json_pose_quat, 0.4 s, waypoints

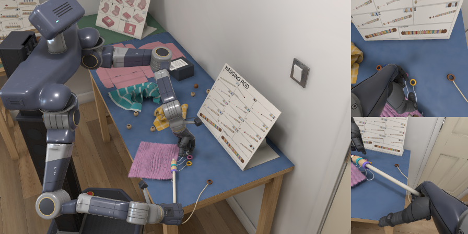R 461 -311 778, -4 42 -91, 97 23 7, 36, tips 60 -13 115, 21 42 62, 5 33 87, -10 37 59, -15 24 69. L 503 -55 830, -3 -52 -85, -43 -76 48, 20, tips 16 -22 107, 17 -72 108, 6 -44 74, -10 -40 66, -21 -39 60. Base. Camera 560 -1169 1953, -7 77 -63, 100 7 -2
{"right": {"position": [0.461, -0.311, 0.778], "rotation": [0.148, -0.599, -0.771, -0.160], "gripper": 0.036, "thumb": [0.060, -0.013, 0.115], "index": [0.021, 0.042, 0.062], "middle": [0.005, 0.033, 0.087], "ring": [-0.010, 0.037, 0.059], "little": [-0.015, 0.024, 0.069]}, "left": {"position": [0.503, -0.055, 0.830], "rotation": [0.266, 0.938, -0.216, 0.045], "gripper": 0.020, "thumb": [0.016, -0.022, 0.107], "index": [0.017, -0.072, 0.108], "middle": [0.006, -0.044, 0.074], "ring": [-0.010, -0.040, 0.066], "little": [-0.021, -0.039, 0.060]}, "base": [0.000, 0.000, 0.000]}

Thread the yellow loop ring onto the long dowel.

{"right": {"position": [0.461, -0.311, 0.777], "thumb": [0.060, -0.013, 0.116], "middle": [0.005, 0.033, 0.088], "ring": [-0.011, 0.040, 0.057], "little": [-0.013, 0.024, 0.068]}, "left": {"position": [0.508, -0.053, 0.818], "rotation": [0.123, 0.960, -0.252, 0.018], "thumb": [0.017, -0.022, 0.107], "index": [0.017, -0.071, 0.108], "ring": [-0.010, -0.041, 0.065]}}
